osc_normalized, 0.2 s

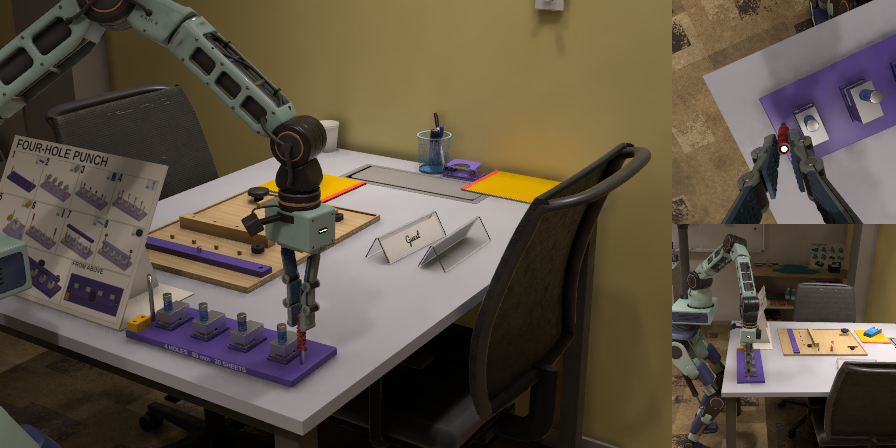R 338 -459 101, -1 2 -100, 6 100 2, 14. Base. Camera -712 -1403 762, 72 60 -34, 63 -78 -2

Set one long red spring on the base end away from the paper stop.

[0.001, -0.001, -0.112, 0.000, 0.000, 0.000, 0.88, 0.000, 0.000, 0.000]
